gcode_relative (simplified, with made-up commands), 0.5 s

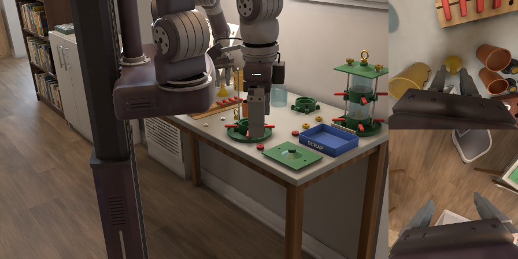R 190 -393 332, 0 0 -100, 34 94 0, 94. L 277 637 54, 0 1 -100, -100 -6 0, 34. Base. Camera 0 -1175 686, 7 91 -42, 99 -10 -6

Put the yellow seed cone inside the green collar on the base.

T2 G91 G1 X-0.2 Y0.6 Z-7.7
